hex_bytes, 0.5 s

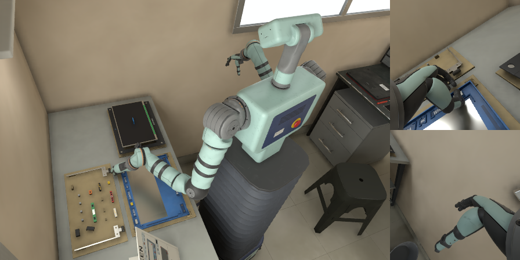R 298 944 1352, 0 100 0, -59 0 81, 81, tips 13 -10 103, 18 89 104, 3 90 105. L -247 1175 786, -11 95 28, 93 0 36, 4, tips 16 -28 88, 15 -53 92, 5 -36 62. Base. Camera 2005, 7 73 68, 100 -9 0

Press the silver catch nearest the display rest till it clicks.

8188158038008008000008008008008008008008008008007D86D967F800800800E1B7F181F81B800800800800800800800800800
